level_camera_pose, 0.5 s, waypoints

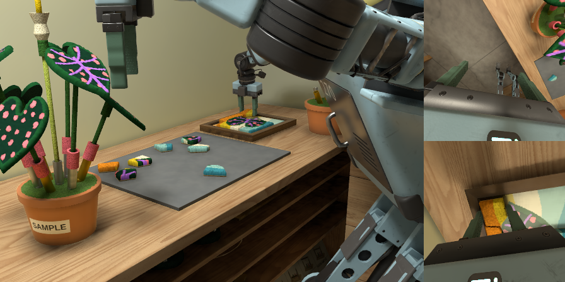R 140 429 1813, 5 99 11, 80 2 -60, 51. L -126 97 664, 1 100 1, -4 -1 100, 110. Base. Camera 470, 0 29 96, 100 2 0
R535607703505599511580502440051 L469524416501600501496499600110 B500500500

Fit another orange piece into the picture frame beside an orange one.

R535608705493600505580508440048
